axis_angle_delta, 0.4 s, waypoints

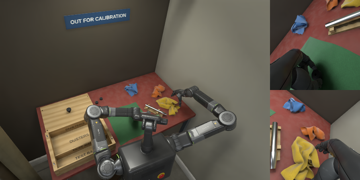R 404 -473 999, 0 0 -100, 100 0 0, 96, tips 15 -12 123, 21 106 124, 4 106 125, -13 107 122, -28 104 102. L 446 -126 867, 0 1 -100, -94 34 0, 11, tips 15 -28 124, 15 -65 125, 7 -44 66, -10 -41 58, -21 -40 53. Base. Camera -317 306 2026, 64 -34 -69, -39 -91 9

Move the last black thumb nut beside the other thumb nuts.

right position: 0.0 0.0 0.0; rotation: -0.76 -0.65 -0.07 0.1
left position: 2.3 1.9 3.8; rotation: -0.33 -0.09 0.94 1.4; gripper: 0.0; thumb: 0.1 -1.0 -0.3; index: 0.1 1.0 -0.3; middle: 0.0 0.0 -0.2; ring: 0.0 -0.1 -0.1; little: 0.0 -0.1 -0.1
